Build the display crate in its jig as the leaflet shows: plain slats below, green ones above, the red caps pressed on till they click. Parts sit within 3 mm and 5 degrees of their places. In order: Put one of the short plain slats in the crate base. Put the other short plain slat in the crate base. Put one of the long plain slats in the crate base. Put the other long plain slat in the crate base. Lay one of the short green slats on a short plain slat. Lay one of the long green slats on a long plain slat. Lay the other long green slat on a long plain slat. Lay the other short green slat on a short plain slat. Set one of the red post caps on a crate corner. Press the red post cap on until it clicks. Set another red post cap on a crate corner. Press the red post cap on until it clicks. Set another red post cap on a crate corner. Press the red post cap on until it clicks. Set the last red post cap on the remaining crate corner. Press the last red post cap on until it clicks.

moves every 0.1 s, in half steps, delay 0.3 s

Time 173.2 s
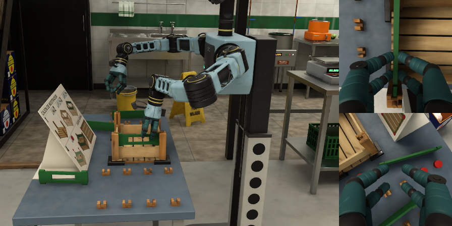C518 R432616706479587455410500543020t519482631i519518631m481518631r481482631e509565770 L480637606480598496489502599002t519510629i519491629m481491629r481509629e526572540

hold
L504498500t500501500i500498500m500497500r500503500
Lt500503501i500496501m500496501r500504501
Lt500504502i500495502m500495502r500505502
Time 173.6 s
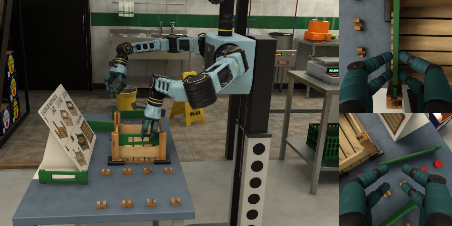C518 R432616706479587455410500543020t519482631i519518631m481518631r481482631e509565770 L480637606480598496489502599009t519513629i519488629m481487629r481512629e526572540

Lt500504502
Lt500503501i500497501r500503501
Lm500498500
hold
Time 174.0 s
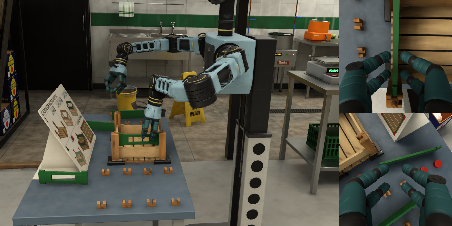C518 R432616707479587455410500543020t519482631i519518631m481518631r481482631e509565770 L480637606480598496489502599017t519517631i519483631m481483631r481517631e526572540

hold
R498502498500504500500 L500480498
R494506497500512500500 L495460494500500502500
R485514492500522500500 L483438488499500506500i500499500
R477520488500532500500 L467426475499500512500
R468526487500540500500 L444432462498500518500
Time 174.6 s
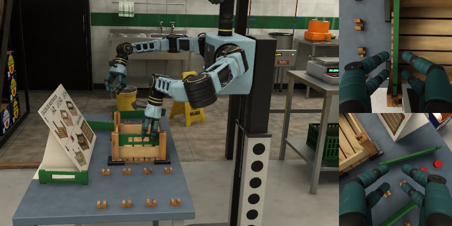C518 R431616706478587456411500545020t519482631i519518631m481518631r481482631e509565770 L480634605480598496489501599020t519518631i519482631m481481631r481518631e527571540

R464528486500546502500 L424444450498500522500
R462530484500548502500 L409460441499500524500
R462532484500548502500 L403468436499500524500
R462530484500550502500 L400474432499500526500
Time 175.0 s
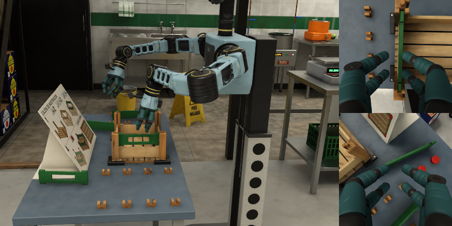C518 R426620705470587461422500562020t519482631i519518631m481518631r481482631e507566768 L472624600472596495489501599020t519518631i519481631m481481631r481518631e529567538

R462530484500550502500 L400476432499500526500e504488498
R462532484500550502500 L407476437499500524500
R462532484500550502500 L420476446498500522500
R462532484500550502500 L446482463498500516500
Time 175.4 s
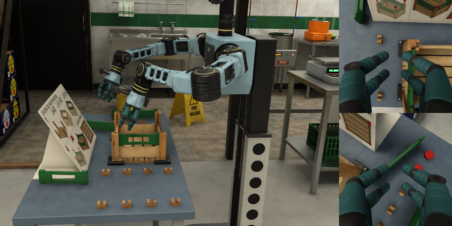C518 R419626702460587471441500581020t519482631i519518631m481518631r481482631e502568764 L456619590459591495489500599020t519518631i519481631m481481631r481518631e531566537

R462532484500550502500
R462532484500550502500
R462530484500550502500
R460530484502550502500
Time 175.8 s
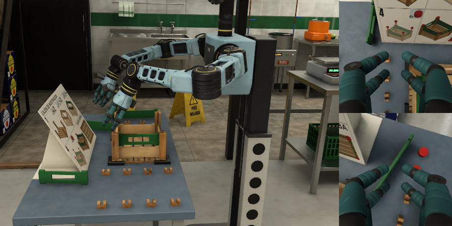C518 R413631700454587483466500594020t519482631i519518631m481518631r481482631e497571757 L445616582451587494489500599021t519518631i519481631m481481631r481518631e531565537

R460530484502548502500
R460528484500548502500
R462526486500544502500
R473520489500536502500
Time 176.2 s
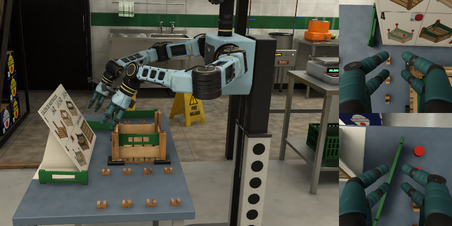C518 R406637698451587497493500600020t519482631i519518631m481518631r481482631e491574747 L444616582450587494489501599021t519518631i519481631m481481631r481518631e531565536

R481514492500526502500
R491508495500516502500
L502498502
hold
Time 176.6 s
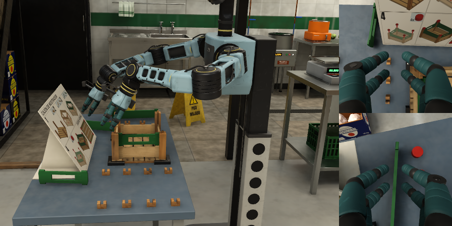C518 R400641696451587507514500599020t519482631i519518631m481518631r481482631e487576737 L444616582450587494489501599021t519518631i519481631m481481631r481518631e531565536

hold
hold
hold
R502498502
L502498502
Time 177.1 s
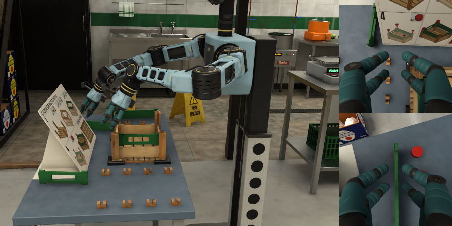C518 R400641695451587509517500598020t519482631i519518631m481518631r481482631e487576736 L444616582450587494489501599021t519518631i519481631m481481631r481518631e531565536

R500498504
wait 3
R502516502
R502536502
R502560504
R502572504t500503500i500497500m500497500r500503500
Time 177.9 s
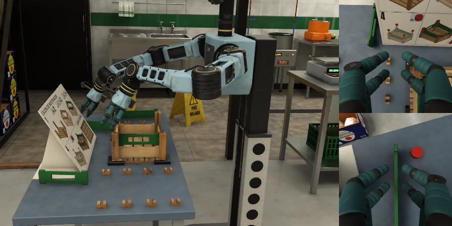C518 R399641696451587509517500598020t519482631i519518631m481518631r481482631e487577736 L444616582450587494489501599021t519518631i519481631m481481631r481518631e531565537

R502568504t500506498i500489496m500489496r500511496
R502554502t500503500i500497500m500497500r500503500
R502532502t500507497i500487495m500487495r500513495
R504516500t500498501i500502501m500503501r500498501
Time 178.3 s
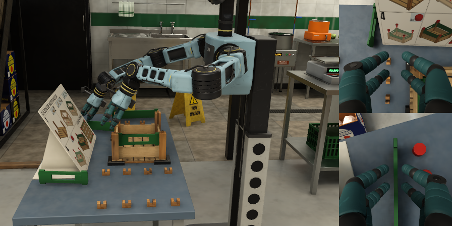C518 R399651696451587509517500598018t519483631i519517631m481517631r481483631e487581732 L444616582450587494489501599021t519518631i519481631m481481631r481518631e531565537

Rt500505498i500491496m500491496r500510496
R504502502t500501500i500497499m500497499r500504499
Rt500514494i500479489m500478489r500522489
Rt500523487i500467477m500466476r500535476
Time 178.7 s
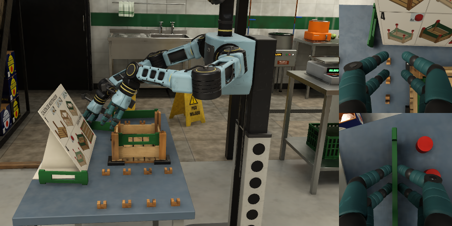C518 R399656696451587509517500598007t519487629i519510629m481511629r481488629e487583730 L444616582450587494489501599021t519518631i519481631m481481631r481518631e531565537

Rt500526484i500463471m500462470r500539469
R502496502m500463471
R502490502
R502482502i500465472
R502464502
